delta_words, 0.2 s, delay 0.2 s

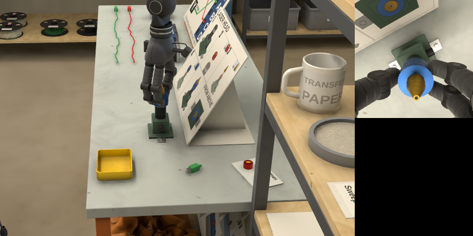R -31 731 1482, 0 100 0, -43 0 -90, 32, tips 0 -28 176, 15 27 178, -15 27 177. Camera 849, 1 48 88, 100 -2 0

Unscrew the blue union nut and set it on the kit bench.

R left 1 ccw 44 close 15t500513496i500489497m500491498
